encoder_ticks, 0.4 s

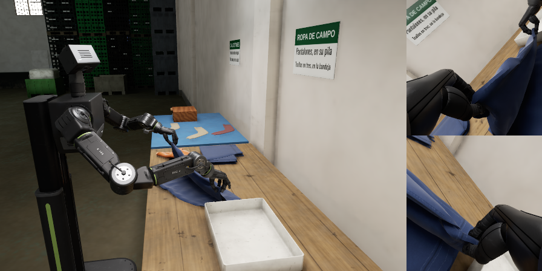R joints 42 35 -38 77 50 -52 -1, 652 -228 891, 13 5 -99, 92 37 14, 1, tips 13 23 104, 18 37 103, 3 37 104, -10 38 102, -23 71 92. L joints 25 54 -40 136 19 -62 47, 478 153 987, 35 -11 -93, -88 29 -37, 0, tips 14 -31 105, 18 -42 106, 4 -42 106, -10 -39 102, -23 -40 91. Torso joints 756. Base. Camera 407 -1359 1470, 15 95 -28, 99 -16 -1
2529,2446,1611,2922,2612,1461,2039,1,13,23,104,18,37,103,3,37,104,-10,38,102,-23,71,92,2332,2667,1596,3591,2268,1337,2587,0,14,-31,105,18,-42,106,4,-42,106,-10,-39,102,-23,-40,91,756,0,0,2048

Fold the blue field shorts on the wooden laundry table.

2524,2453,1606,2911,2650,1463,1990,0,16,52,92,15,23,95,4,29,100,-10,39,102,-23,71,92,2272,2671,1572,3623,2224,1326,2604,0,17,-65,86,15,-21,95,4,-32,100,-10,-38,102,-23,-40,91,756,0,0,2048
